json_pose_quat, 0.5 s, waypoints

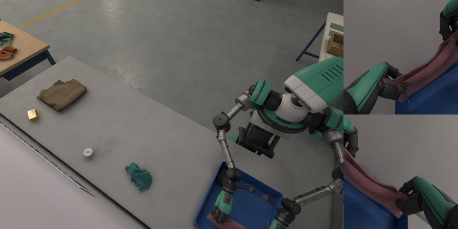R 774 -127 170, 46 5 -89, 88 9 46, 6, tips 17 40 122, 21 61 126, 4 61 125, -12 56 122, -27 57 109. L 770 76 166, 46 -5 -89, -88 9 -46, 5, tips 17 -40 123, 22 -60 126, 4 -59 125, -13 -53 122, -27 -55 109. Base. Camera 983 -339 1161, -51 -25 -82, -50 86 5
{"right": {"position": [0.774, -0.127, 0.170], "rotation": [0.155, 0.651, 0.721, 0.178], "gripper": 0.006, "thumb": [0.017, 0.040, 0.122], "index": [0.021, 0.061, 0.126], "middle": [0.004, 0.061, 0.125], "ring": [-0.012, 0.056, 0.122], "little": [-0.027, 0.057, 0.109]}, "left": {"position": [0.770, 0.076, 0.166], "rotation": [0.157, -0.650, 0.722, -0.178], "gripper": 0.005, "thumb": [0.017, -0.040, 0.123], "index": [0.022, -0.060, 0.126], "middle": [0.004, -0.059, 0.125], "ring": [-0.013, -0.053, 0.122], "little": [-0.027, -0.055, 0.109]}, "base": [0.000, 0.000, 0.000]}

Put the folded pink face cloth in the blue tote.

{"right": {"position": [0.795, -0.127, 0.124], "rotation": [0.160, 0.650, 0.721, 0.182], "gripper": 0.000, "thumb": [0.017, 0.049, 0.119], "index": [0.020, 0.051, 0.122], "middle": [0.004, 0.057, 0.123], "ring": [-0.012, 0.056, 0.121]}, "left": {"position": [0.790, 0.078, 0.119], "rotation": [0.160, -0.650, 0.721, -0.180], "gripper": 0.000, "thumb": [0.016, -0.051, 0.119], "index": [0.020, -0.050, 0.122], "middle": [0.004, -0.055, 0.124], "ring": [-0.013, -0.054, 0.122], "little": [-0.028, -0.056, 0.109]}}
